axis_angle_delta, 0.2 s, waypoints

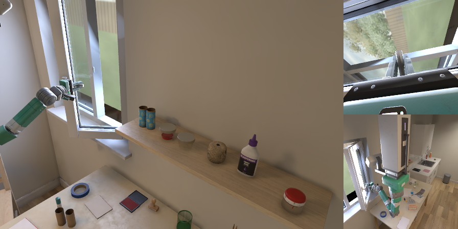R 555 -45 88, 98 18 0, 0 0 -100, 17. Base. Camera -181 -1287 606, 71 53 -45, 62 -78 5

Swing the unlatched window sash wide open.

position: -2.9 -4.5 0.0; rotation: 0.09 0.04 1.00 10.0; gripper: 0.0
base: 0.0 0.0 0.0
